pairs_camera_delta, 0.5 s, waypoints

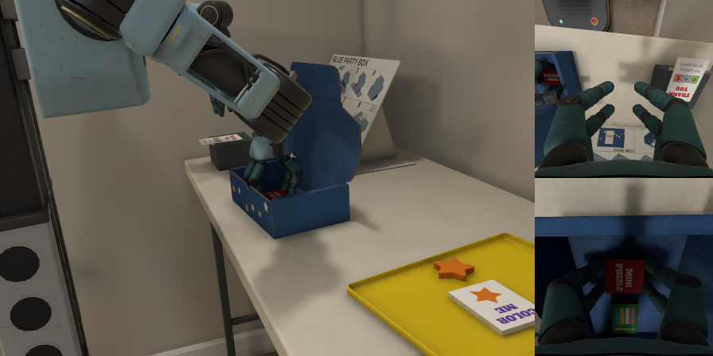R 14 32 1109, 9 95 29, 93 -18 33, 51, tips 19 -33 130, 19 34 131, -19 34 131, -19 -34 131. L -102 -172 1253, 9 95 30, -35 -25 90, 25, tips 19 21 131, 19 -21 131, -19 -21 131, -19 21 131. Base. Camera 389, -9 -95 -30

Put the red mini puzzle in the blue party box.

R: position x=+1 y=+5 z=+1 rotation rx=+0.3 ry=+0.0 rz=-0.1 grip=-1 thumb thumb_x=+0 thumb_y=-1 thumb_z=+0 index index_x=+0 index_y=+1 index_z=+0 middle middle_x=+0 middle_y=+1 middle_z=+0 ring ring_x=+0 ring_y=-1 ring_z=+0 | L: position x=+0 y=+0 z=+0 grip=+1 thumb thumb_x=+0 thumb_y=+0 thumb_z=+0 index index_x=+0 index_y=+0 index_z=+0 middle middle_x=+0 middle_y=+0 middle_z=+0 ring ring_x=+0 ring_y=+0 ring_z=+0 | base forward=+0 left=+0 turn_left=+0.0
